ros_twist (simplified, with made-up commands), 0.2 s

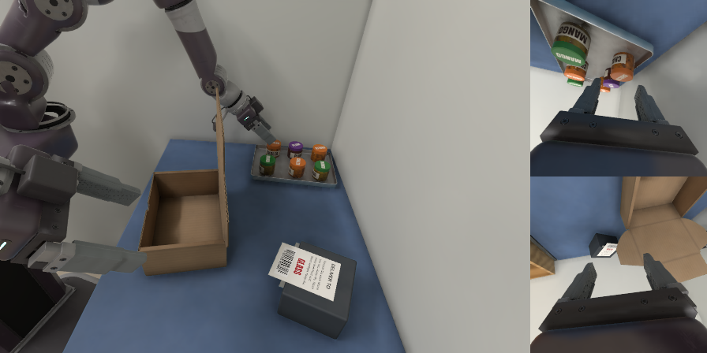R 466 -23 238, 48 53 -70, -62 77 16, 84. L 489 523 86, 61 33 -72, -48 88 0, 61. Base. Camera 666 -186 497, -18 76 -62, 95 30 8

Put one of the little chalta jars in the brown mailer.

right_twist: {linear: {x: 0.036, y: 0.006, z: 0.004}, angular: {x: -0.42, y: -0.36, z: 0.70}}
right_gripper: {position: 0.084}
left_twist: {linear: {x: 0.000, y: 0.000, z: 0.000}, angular: {x: 0.00, y: 0.00, z: 0.00}}
left_gripper: {position: 0.061}
cmd_vel: {linear: {x: 0.000, y: 0.000}, angular: {z: 0.00}}
